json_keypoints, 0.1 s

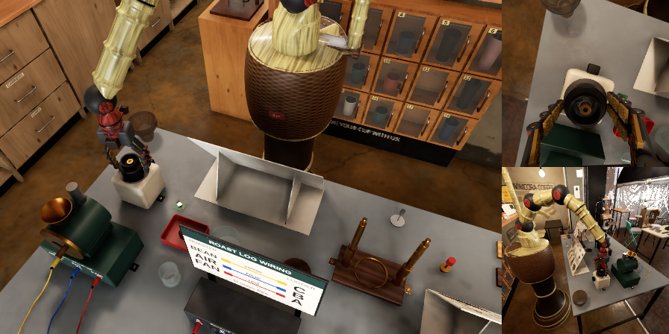R 594 -360 159, -1 1 -100, -32 95 1, 90. Camera 1122 297 1062, -57 -25 -78, -38 92 -2
{"arm": {"points": [595.4, -360.9, 279.0, 611.4, -412.6, 158.4, 576.0, -308.0, 159.5]}}

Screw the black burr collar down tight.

{"arm": {"points": [595.2, -361.2, 279.0, 636.0, -396.7, 158.4, 552.3, -324.5, 159.5]}}
